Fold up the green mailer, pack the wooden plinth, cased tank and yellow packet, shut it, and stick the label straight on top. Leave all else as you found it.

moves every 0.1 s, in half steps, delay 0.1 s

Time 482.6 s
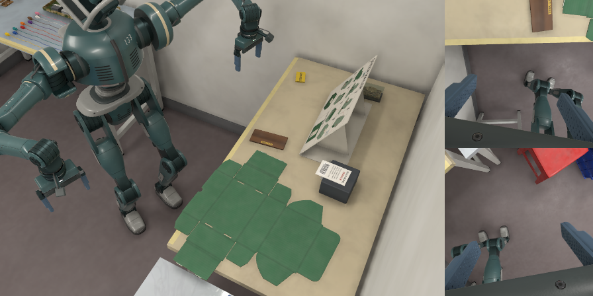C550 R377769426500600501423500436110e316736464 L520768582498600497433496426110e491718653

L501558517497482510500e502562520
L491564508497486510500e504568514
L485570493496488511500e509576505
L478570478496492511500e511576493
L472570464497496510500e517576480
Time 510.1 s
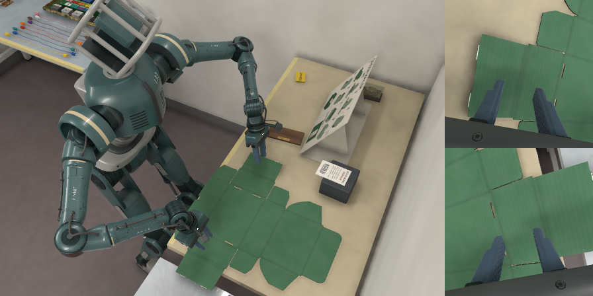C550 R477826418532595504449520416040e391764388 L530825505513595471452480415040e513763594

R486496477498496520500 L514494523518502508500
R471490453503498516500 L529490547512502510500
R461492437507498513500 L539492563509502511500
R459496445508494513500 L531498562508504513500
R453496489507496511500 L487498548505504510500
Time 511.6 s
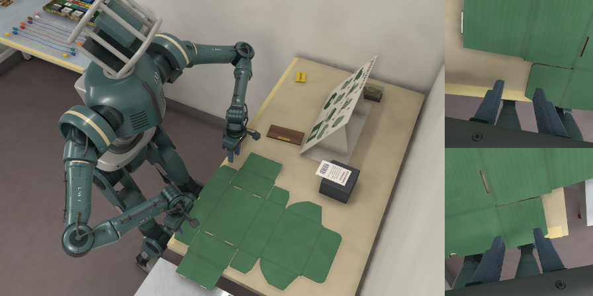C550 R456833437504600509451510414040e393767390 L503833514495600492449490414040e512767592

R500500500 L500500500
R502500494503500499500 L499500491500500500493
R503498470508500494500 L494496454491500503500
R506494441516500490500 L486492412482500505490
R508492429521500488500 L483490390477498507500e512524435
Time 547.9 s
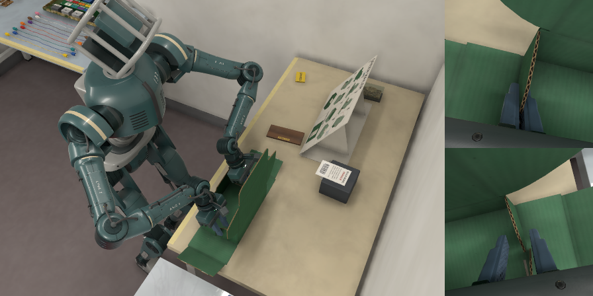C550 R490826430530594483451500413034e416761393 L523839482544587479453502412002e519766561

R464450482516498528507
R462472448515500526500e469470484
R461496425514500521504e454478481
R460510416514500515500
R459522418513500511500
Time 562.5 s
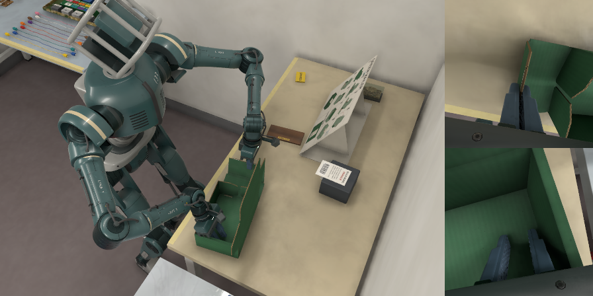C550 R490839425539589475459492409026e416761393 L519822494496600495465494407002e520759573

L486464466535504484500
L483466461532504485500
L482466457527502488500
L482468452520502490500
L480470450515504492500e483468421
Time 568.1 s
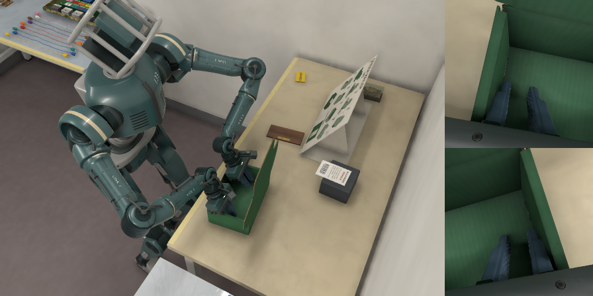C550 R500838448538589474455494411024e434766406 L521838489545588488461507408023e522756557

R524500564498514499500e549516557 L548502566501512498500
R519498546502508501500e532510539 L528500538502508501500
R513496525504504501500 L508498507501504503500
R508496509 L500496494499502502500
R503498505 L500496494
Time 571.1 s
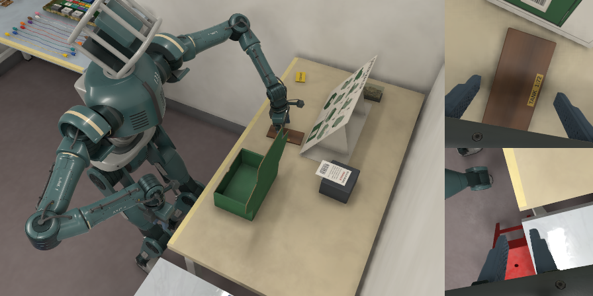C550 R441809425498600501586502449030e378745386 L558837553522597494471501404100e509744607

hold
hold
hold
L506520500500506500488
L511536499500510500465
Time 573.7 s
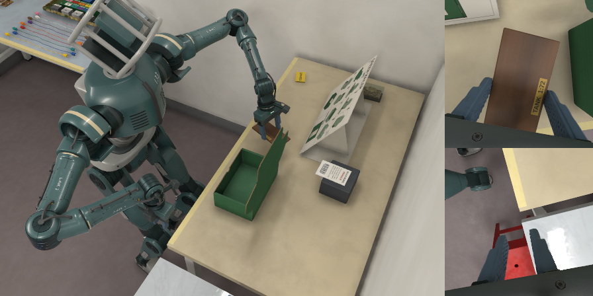C550 R441809425499600500586501449030e378745386 L540820534514597482422500437071e507740609

L434470423499560502500e528484458
L443480415499560502500e537486436
Re503494499 L452488407500560500500e543488423
L458494401500560500500e542490408
L463496398497558501500
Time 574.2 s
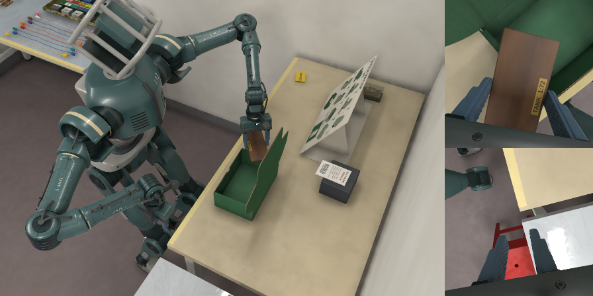C550 R441808425499600500586501449030e378745386 L525814511502597478401500488071e515737596

L466500397497558501500
L466502397498558499500
L470528409500554500500
L475558425500544500500
L487592456498526499500e502550435
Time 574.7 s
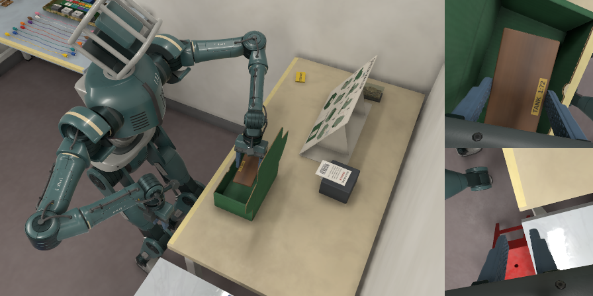C550 R441809425499600500586501449030e378744386 L517819483489597479409499541071e524741564

L496612486e498552461
L499602502
R500502500 L501574504500498500515
L501538503
hold
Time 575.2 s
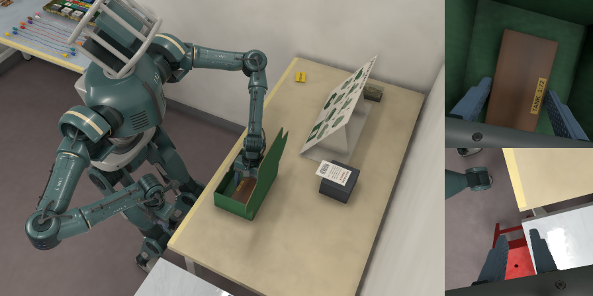C550 R441809425499600500586501449030e378744386 L516840482489597480410499544078e523751558

hold
hold
hold
L503446499
L502392501
L507370513498494499500e506428542
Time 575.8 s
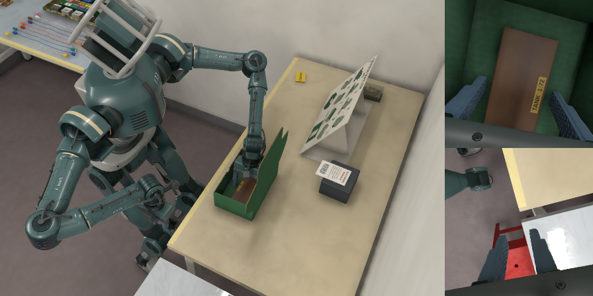C550 R441809425499600500586501449030e378744386 L516838482489597480410499544086e523750559

L512388535498486499500
L530432572497472501500
L543478604495460503500
L550506621493452502500e467500630
L549510623493450502500e456502633
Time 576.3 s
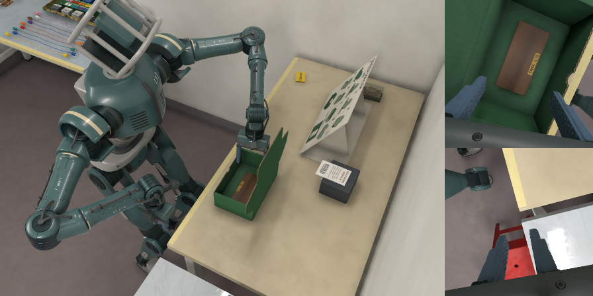C550 R441809425499600501586501449030e378744386 L521815495493597475404500527086e522738579

L550510621495450503500
L551510623496450501500
L551512625494450500500
L551508623494450498500
L551510623494450498500
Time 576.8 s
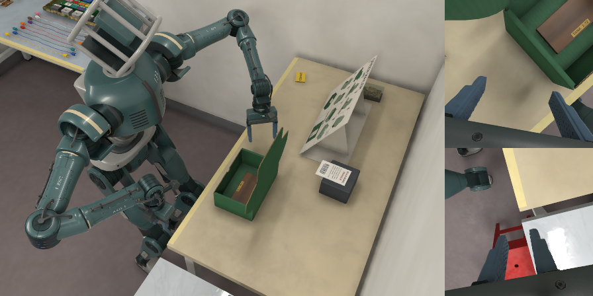C550 R441809425499600501586502449030e378743386 L533817528506595469402500481086e506740611

L553510624494450498500
L552510626495450496500e422510559
L551510625495450496497e429512547
L552508626495450496500e434512536
L552508626495450494500e447506527
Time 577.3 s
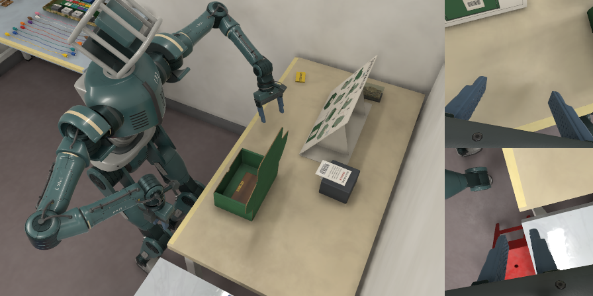C550 R441809425499600500586501449030e378744386 L547820565524592470423500436083e482743630

L552510626495448494500e455504522
L552510628497448495500e466504514
L552510628497448495500e478502510
L549508618497452495500e488502505
L530506577499470497500
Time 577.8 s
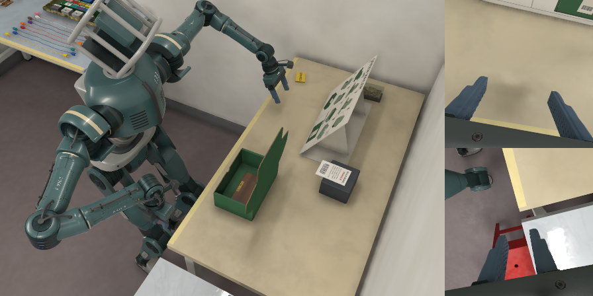C550 R441809425499600500586501449030e378744386 L558822595538590481456500410083e475744633

hold
L502498501501498498500
hold
L500500500
hold
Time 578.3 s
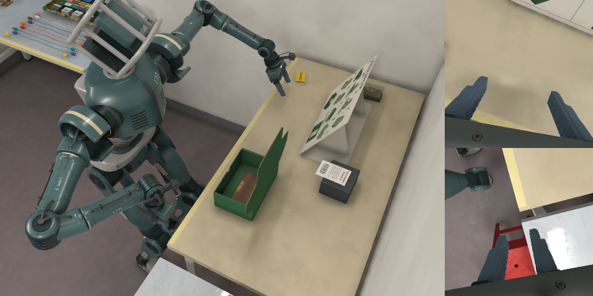C550 R441809425499600500586501449030e378744386 L562823605542589486469500405083e474744634

B500502499
B501506498
B501511497
B502516496
B503520495
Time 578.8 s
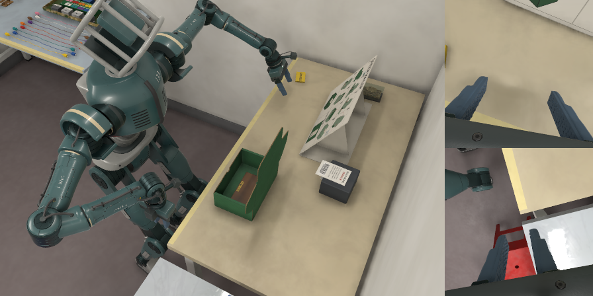C550 R442809428499600501586501448030e379744389 L565823607542589486468500405083e477744636

B504524494
B504527493
B504530492
B504533492
B505535491
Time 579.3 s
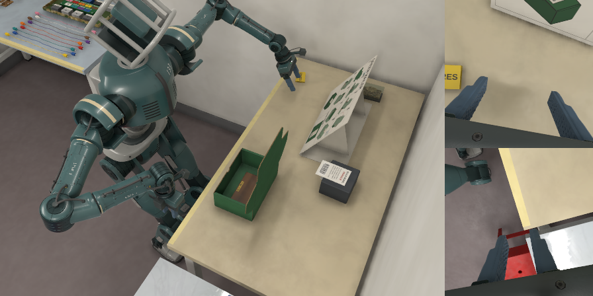C550 R448809437499600501584501446030e384744398 L575823614542589485466500406083e486744644

B506537490
B506538490
B505539490
B505539490
B506539489
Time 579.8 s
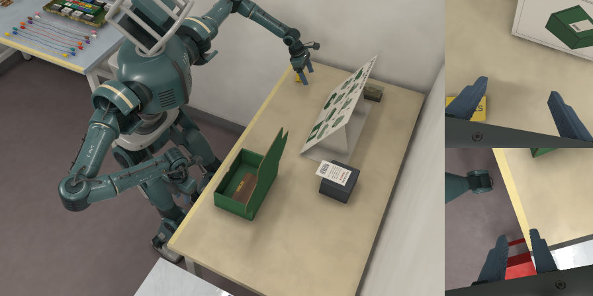C550 R458809451499600501582501443030e392744414 L591823623541590483462500407083e503744656

B506538490
B505537490
B505534491
B505532492
B504528493
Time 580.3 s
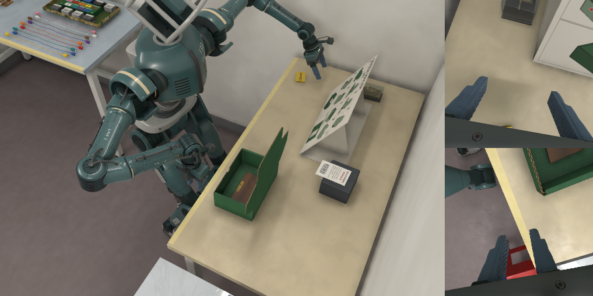C550 R468809465499600500580501440030e401744431 L607823631541589482459500409083e521744668

B503525493
B503522494
B503518495
B502514497
B501509498
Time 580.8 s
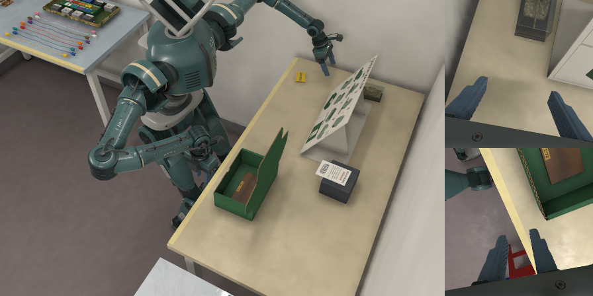C550 R474809472499600501579501439030e407744441 L617823636540590481457500410083e532744675

hold
hold
hold
hold
hold
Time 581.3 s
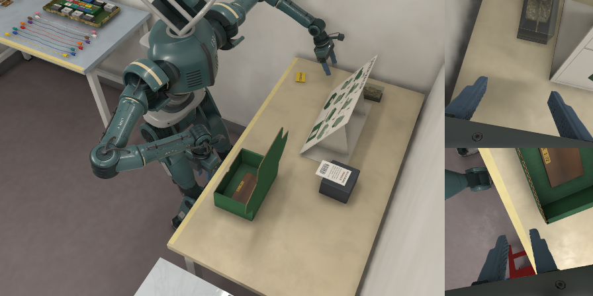C550 R475809473499600501579501439030e408744442 L618823637540589481457500410083e534744676

L534504486497502501500
L567508469495504503497
L584512460495504503500
L581512463495502503500
L577510462495502503500
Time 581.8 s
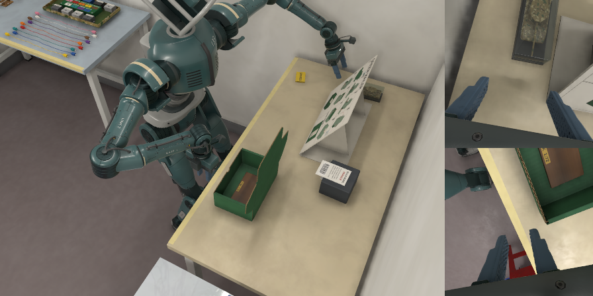C550 R475809473499600501579501439030e408744442 L632825631538589477455496411080e546743669

L571510462495502503500
L564510457
L558510457
L552510456e543510430
L546510460
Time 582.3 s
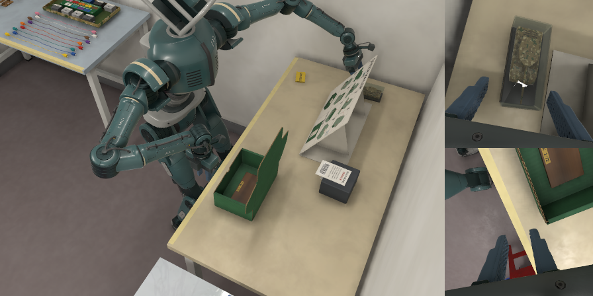C550 R475809473499600501579501439030e408744442 L649827621537589474454493412080e562744651

L531502474
L511502491
hold
hold
L508518496
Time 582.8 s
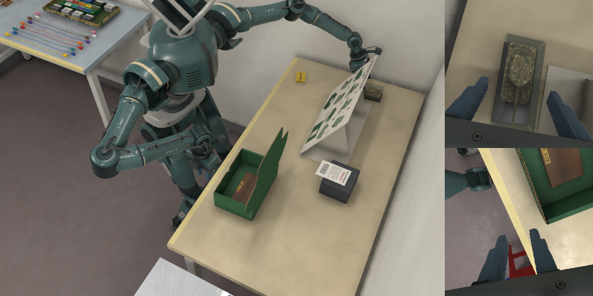C550 R475809473499600501579501439030e408744442 L655828617538589474454494411080e568746641

L513538492
L516548488500502500500
L516542490
L508526496
hold
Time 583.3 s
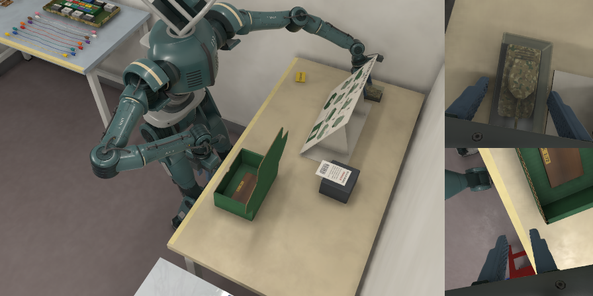C550 R475809473499600501579501439030e408744442 L658837615538589474453494412080e570756632

hold
L500498500500500500495
hold
L500500500500500500495
L500500500500500500495
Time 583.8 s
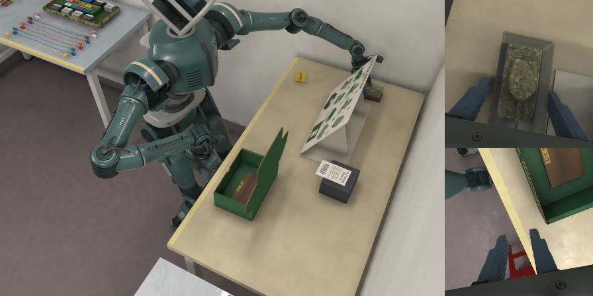C550 R475809473499600501579501439030e408744442 L658836615538589474453494412072e570756632

L500500500500500500495
L500500500500500500495
hold
L500500500500500500495
L499498502500500500495
L494482511500500500504
L488464519
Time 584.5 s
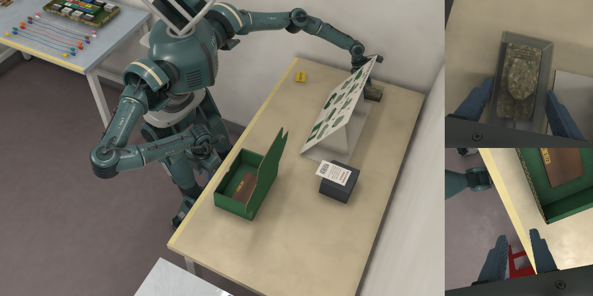C550 R475809473499600501579501439030e408744442 L658836615538589474453494412068e570755632

L485452527
L484454524500500500504
L489472515
hold
hold
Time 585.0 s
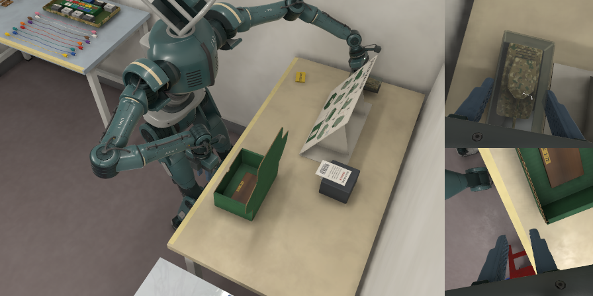C550 R475809473499600501579501439030e408744442 L654827620538589474453494412067e567747643

hold
L465492525e480476544
L428486549
L398482562500500500500
L388478561503500499500
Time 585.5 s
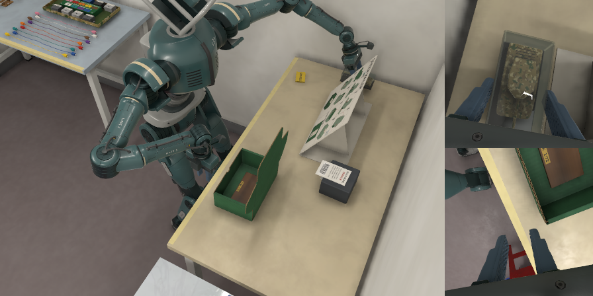C550 R475809473499600501579501439030e408744442 L645826626538589474454494412067e562743652

L385472558505500497500
L383466551505502497500
L382466528505506497500
L381470498504514499500
L394478452504522499500
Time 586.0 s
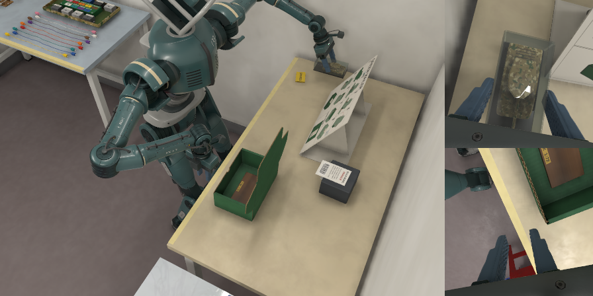C550 R475809474499600501579501439030e408744442 L614819636539589477451498413067e532744677

L408486414502530501500
L416492396499534502500
L417494392499534502500
L417492390499534502500e525500489
L417492390499534502500e534502486
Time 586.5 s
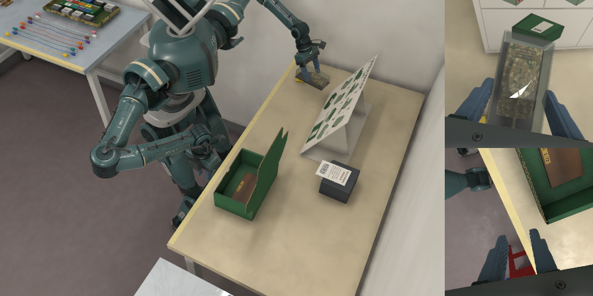C550 R475809473499600501579501439030e408744442 L591816612531590468430499429067e525742681

L419492391497534501500e545504477
L419492391499532502500e558502470
L419490391500532500500
L419490391500534500500
L419494392499534502500
